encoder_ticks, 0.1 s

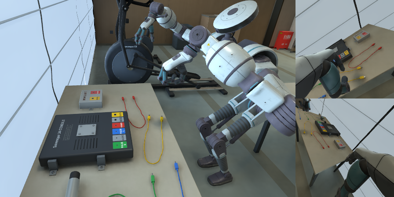R joints 126 82 -57 118 -80 81 -171, 603 -383 289, 0 0 -100, 87 50 0, 119, tips 21 -14 152, 30 130 154, 6 130 154. L joints 117 68 -52 127 80 -96 52, 618 279 233, -10 -2 -99, -99 5 10, 10, tips 24 -37 133, 26 -79 136, 8 -54 93. Torso joints 271. Base. Camera 947 1106 635, -22 -85 -48, -97 22 5
3481,2983,1396,3395,1138,2973,105,119,21,-14,152,30,130,154,6,130,154,3383,2818,1458,3494,2960,953,2644,10,24,-37,133,26,-79,136,8,-54,93,271,0,0,2048

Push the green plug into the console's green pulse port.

3481,2982,1396,3394,1138,2973,105,119,21,-14,152,30,130,154,6,130,155,3383,2818,1432,3418,3010,974,2569,10,24,-37,133,26,-79,135,8,-54,93,271,0,0,2048
